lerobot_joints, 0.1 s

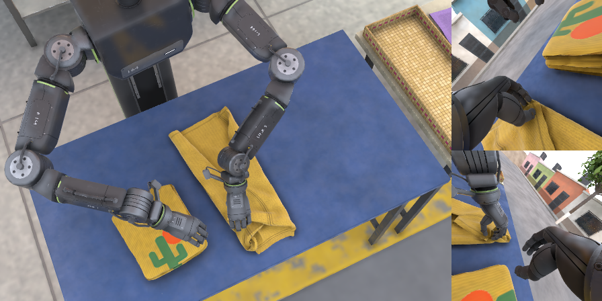R joints 68 48 -74 97 75 -44 1, 586 -133 927, 11 12 -99, 69 70 17, 30, tips 12 18 105, 18 61 105, 3 61 106, -11 61 102, -23 62 92. L joints 74 21 -100 86 39 -48 62, 577 -7 815, 5 -2 -100, -90 42 -5, 15, tips 14 -30 103, 18 -57 104, 3 -59 105, -10 -56 102, -24 -58 92. Torso joints 706. Base. Camera 1015 -224 2268, -40 19 -90, 50 86 -4
{"right_j1.pos": 67.9, "right_j2.pos": 48.4, "right_j3.pos": -73.9, "right_j4.pos": 96.6, "right_j5.pos": 74.9, "right_j6.pos": -44.3, "right_j7.pos": 1.1, "right_grip.pos": 37, "right_thumb_x.pos": 12.2, "right_thumb_y.pos": 17.8, "right_thumb_z.pos": 104.6, "right_index_x.pos": 17.6, "right_index_y.pos": 60.7, "right_index_z.pos": 105.0, "right_middle_x.pos": 3.3, "right_middle_y.pos": 60.6, "right_middle_z.pos": 105.6, "right_ring_x.pos": -10.8, "right_ring_y.pos": 60.7, "right_ring_z.pos": 102.3, "right_little_x.pos": -23.3, "right_little_y.pos": 62.4, "right_little_z.pos": 91.9, "left_j1.pos": 74.0, "left_j2.pos": 21.4, "left_j3.pos": -100.3, "left_j4.pos": 85.8, "left_j5.pos": 39.2, "left_j6.pos": -47.7, "left_j7.pos": 61.8, "left_grip.pos": 19, "left_thumb_x.pos": 13.5, "left_thumb_y.pos": -30.4, "left_thumb_z.pos": 102.6, "left_index_x.pos": 17.6, "left_index_y.pos": -57.2, "left_index_z.pos": 104.5, "left_middle_x.pos": 3.5, "left_middle_y.pos": -58.6, "left_middle_z.pos": 104.7, "left_ring_x.pos": -10.3, "left_ring_y.pos": -56.0, "left_ring_z.pos": 101.9, "left_little_x.pos": -23.6, "left_little_y.pos": -57.8, "left_little_z.pos": 92.0, "t1.pos": 706.3, "forward.pos": 0.0, "left.pos": 0.0, "turn_left.pos": 0.0}

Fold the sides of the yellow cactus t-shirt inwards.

{"right_j1.pos": 67.9, "right_j2.pos": 48.4, "right_j3.pos": -73.9, "right_j4.pos": 96.6, "right_j5.pos": 74.9, "right_j6.pos": -44.3, "right_j7.pos": 1.1, "right_grip.pos": 37, "right_thumb_x.pos": 12.1, "right_thumb_y.pos": 18.0, "right_thumb_z.pos": 104.5, "right_index_x.pos": 17.6, "right_index_y.pos": 60.2, "right_index_z.pos": 105.0, "right_middle_x.pos": 3.3, "right_middle_y.pos": 60.5, "right_middle_z.pos": 105.7, "right_ring_x.pos": -10.8, "right_ring_y.pos": 60.8, "right_ring_z.pos": 102.2, "right_little_x.pos": -23.2, "right_little_y.pos": 62.6, "right_little_z.pos": 91.9, "left_j1.pos": 75.0, "left_j2.pos": 21.6, "left_j3.pos": -99.8, "left_j4.pos": 86.7, "left_j5.pos": 40.5, "left_j6.pos": -48.7, "left_j7.pos": 61.2, "left_grip.pos": 24, "left_thumb_x.pos": 13.0, "left_thumb_y.pos": -23.7, "left_thumb_z.pos": 104.0, "left_index_x.pos": 17.6, "left_index_y.pos": -57.5, "left_index_z.pos": 104.8, "left_middle_x.pos": 3.4, "left_middle_y.pos": -58.6, "left_middle_z.pos": 104.4, "left_ring_x.pos": -10.4, "left_ring_y.pos": -56.5, "left_ring_z.pos": 101.9, "left_little_x.pos": -23.6, "left_little_y.pos": -58.4, "left_little_z.pos": 92.0, "t1.pos": 706.3, "forward.pos": 0.0, "left.pos": 0.0, "turn_left.pos": 0.0}
